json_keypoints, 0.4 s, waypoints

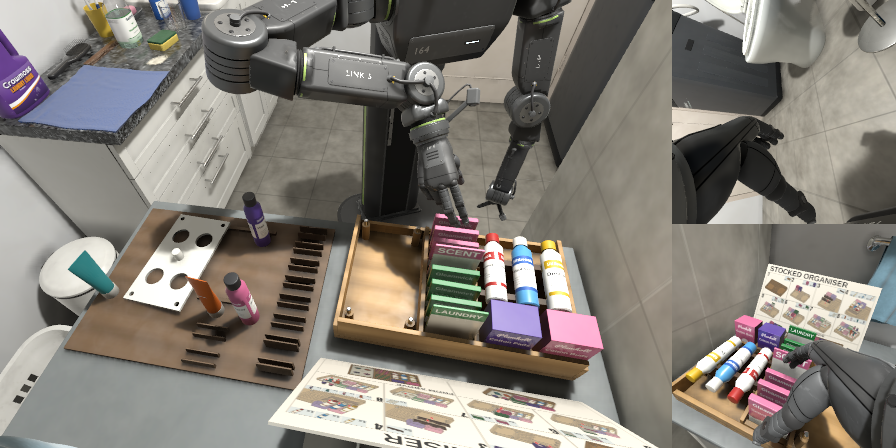R 475 -120 943, 21 45 -87, 91 -43 0, 81, tips 13 -9 103, 20 88 105, 5 89 105, -9 33 56, -18 33 50. L 83 319 391, -47 -15 -87, 25 -97 3, 81, tips 13 10 103, 18 -89 104, 3 -90 105, -11 -90 102, -24 -88 86. Base. Camera 853 -417 1428, -62 12 -78, 24 97 -4
{"right": {"points": [448.9, -174.4, 1047.0, 429.0, -98.8, 943.0, 520.0, -141.6, 943.1], "thumb": [12.9, -8.8, 103.4], "index": [20.0, 87.7, 104.6], "middle": [5.1, 89.3, 105.1], "ring": [-8.7, 33.5, 55.8], "little": [-18.1, 32.8, 50.1]}, "left": {"points": [139.6, 336.3, 495.9, 95.7, 269.9, 393.0, 70.9, 367.4, 389.9], "thumb": [12.6, 10.4, 103.3], "index": [17.7, -89.0, 104.3], "middle": [3.3, -89.5, 105.2], "ring": [-10.5, -90.1, 102.1], "little": [-23.7, -87.9, 85.7]}, "base": [0.0, 0.0, 0.000]}

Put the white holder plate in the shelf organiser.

{"right": {"points": [446.1, -239.8, 1064.7, 438.6, -178.0, 957.2, 497.9, -203.7, 957.7], "thumb": [13.0, 14.4, 104.3], "index": [19.9, 65.8, 105.4], "middle": [5.0, 69.9, 105.1], "ring": [-8.7, 33.4, 55.8], "little": [-17.9, 32.8, 50.2]}, "left": {"thumb": [12.6, 10.3, 103.3]}, "base": [0.1, -0.1, 0.000]}
